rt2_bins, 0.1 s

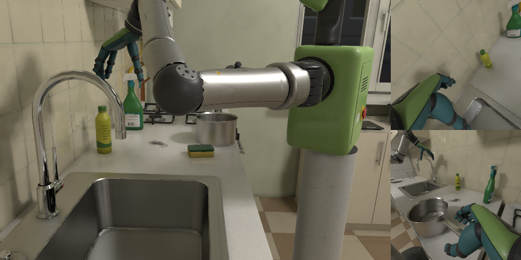R 580 -327 141, -48 45 -75, 56 82 14, 63, tips 15 8 124, 21 86 125, 4 86 125, -12 86 122, -27 88 109. L 495 383 326, 0 0 -100, -98 -18 0, 96, tips 15 12 123, 21 -106 124, 4 -106 125, -13 -107 122, -28 -104 102. Camera -191 1043 435, 53 -80 -27, -83 -56 2

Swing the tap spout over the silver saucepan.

0 127 131 117 128 128 129 89 128 128 128 128 128 128 128 128 128 128 128 128 128 128 128 128 128 128 128 128 128 0 128 128 128 128 128 128 128 128 128 128 128 128 128 128 128
